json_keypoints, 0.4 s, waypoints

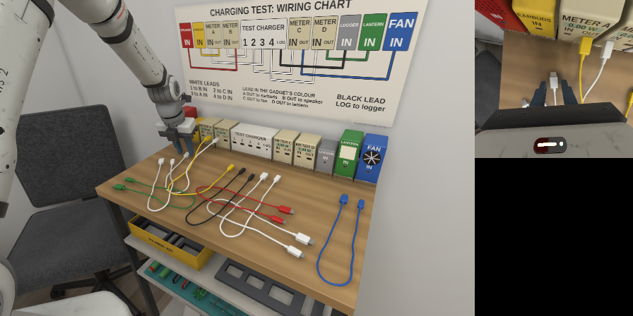R 628 -225 25, 23 -12 -97, -47 -88 0, 30. Base. Camera -108 -260 398, 85 -16 -50, -21 -98 -5
{"arm": {"points": [600.8, -210.4, 140.9, 639.9, -202.6, 25.0, 616.6, -246.6, 24.9]}, "base": [0.0, 0.0, 0.000]}

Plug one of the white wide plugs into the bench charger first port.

{"arm": {"points": [601.1, -209.9, 129.2, 640.0, -202.4, 13.3, 616.3, -246.1, 13.1]}, "base": [0.0, -0.1, 0.000]}
